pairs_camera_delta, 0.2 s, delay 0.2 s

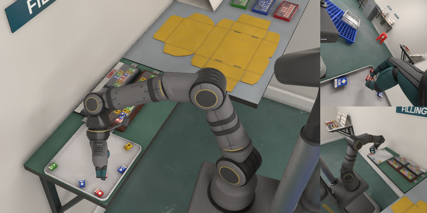R -165 197 1180, -2 70 72, -1 72 -70, 5, tips 13 27 104, 13 52 105, 5 37 57. Base. Camera 1829, 1 -69 -72

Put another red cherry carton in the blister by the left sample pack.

position x=+12 y=-80 z=+60 rotation rx=-2.6 ry=+4.2 rz=+8.2 grip=-5 thumb thumb_x=+0 thumb_y=+5 thumb_z=-1 index index_x=+1 index_y=-5 index_z=-1 middle middle_x=+0 middle_y=+0 middle_z=+0 | base forward=+0 left=+0 turn_left=+0.0
